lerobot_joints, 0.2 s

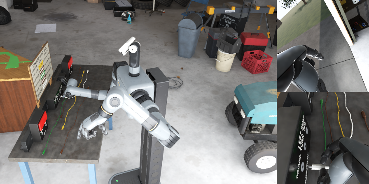R joints 3 15 26 87 -9 -75 122, 466 -606 913, 64 -5 -77, -56 -70 -43, 0, tips 16 33 108, 25 55 109, 6 45 63, -14 43 56. L joints -21 89 68 116 98 -98 22, 401 455 1426, 0 0 -100, -100 0 0, 71, tips 17 13 122, 29 -105 124, 6 -44 75, -13 -40 67. Torso joints 803. Base. Camera 515 1303 2251, -29 -77 -57, -94 34 3
{"right_j1.pos": 2.9, "right_j2.pos": 14.5, "right_j3.pos": 26.3, "right_j4.pos": 87.0, "right_j5.pos": -8.8, "right_j6.pos": -74.8, "right_j7.pos": 121.9, "right_grip.pos": 0, "right_thumb_x.pos": 16.3, "right_thumb_y.pos": 33.3, "right_thumb_z.pos": 107.9, "right_index_x.pos": 24.7, "right_index_y.pos": 55.4, "right_index_z.pos": 109.3, "right_middle_x.pos": 5.6, "right_middle_y.pos": 44.8, "right_middle_z.pos": 63.5, "right_ring_x.pos": -13.5, "right_ring_y.pos": 42.6, "right_ring_z.pos": 56.4, "left_j1.pos": -21.1, "left_j2.pos": 89.2, "left_j3.pos": 67.7, "left_j4.pos": 115.7, "left_j5.pos": 98.5, "left_j6.pos": -97.8, "left_j7.pos": 21.8, "left_grip.pos": 74, "left_thumb_x.pos": 16.8, "left_thumb_y.pos": 13.0, "left_thumb_z.pos": 121.8, "left_index_x.pos": 29.0, "left_index_y.pos": -104.9, "left_index_z.pos": 123.5, "left_middle_x.pos": 5.6, "left_middle_y.pos": -44.1, "left_middle_z.pos": 75.4, "left_ring_x.pos": -13.1, "left_ring_y.pos": -39.8, "left_ring_z.pos": 67.1, "t1.pos": 802.9, "forward.pos": 0.0, "left.pos": 0.0, "turn_left.pos": 0.0}

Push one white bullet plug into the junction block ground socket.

{"right_j1.pos": 4.3, "right_j2.pos": 15.1, "right_j3.pos": 26.2, "right_j4.pos": 85.2, "right_j5.pos": -9.0, "right_j6.pos": -74.5, "right_j7.pos": 122.2, "right_grip.pos": 0, "right_thumb_x.pos": 18.2, "right_thumb_y.pos": 39.2, "right_thumb_z.pos": 105.7, "right_index_x.pos": 24.7, "right_index_y.pos": 50.2, "right_index_z.pos": 106.2, "right_middle_x.pos": 5.6, "right_middle_y.pos": 44.8, "right_middle_z.pos": 63.4, "right_ring_x.pos": -13.4, "right_ring_y.pos": 42.0, "right_ring_z.pos": 56.9, "left_j1.pos": -21.1, "left_j2.pos": 89.2, "left_j3.pos": 67.7, "left_j4.pos": 115.7, "left_j5.pos": 98.5, "left_j6.pos": -97.8, "left_j7.pos": 21.8, "left_grip.pos": 74, "left_thumb_x.pos": 16.8, "left_thumb_y.pos": 12.7, "left_thumb_z.pos": 121.9, "left_index_x.pos": 29.1, "left_index_y.pos": -105.0, "left_index_z.pos": 123.5, "left_middle_x.pos": 5.6, "left_middle_y.pos": -44.1, "left_middle_z.pos": 75.3, "left_ring_x.pos": -13.0, "left_ring_y.pos": -39.8, "left_ring_z.pos": 67.0, "t1.pos": 802.9, "forward.pos": 0.1, "left.pos": 0.0, "turn_left.pos": 0.0}
